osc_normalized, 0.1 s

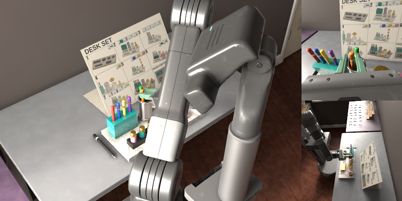R 479 -286 955, 89 24 -39, 26 -97 -1, 21. Base. Camera -417 381 1926, 59 -45 -67, -62 -78 -2

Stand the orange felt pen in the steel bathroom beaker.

[0.000, 0.000, 0.000, 0.000, 0.000, 0.000, 0.62, 0.000, 0.000, 0.000]
